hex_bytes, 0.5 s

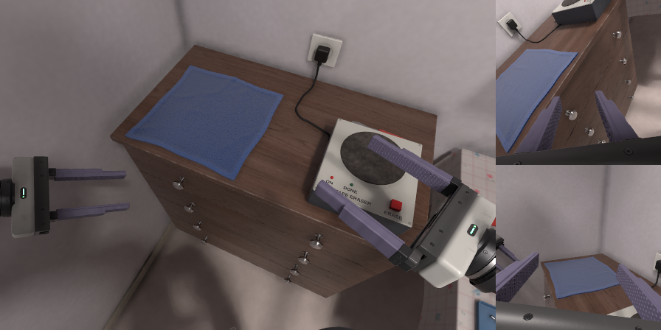R 158 334 211, -67 7 74, 74 12 66, 128. L -258 492 249, 77 53 35, 21 30 -93, 56. Camera 718, 1 84 54, 100 -1 0

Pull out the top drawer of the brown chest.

8008008008008008000004756E8AD966C540AF6A42
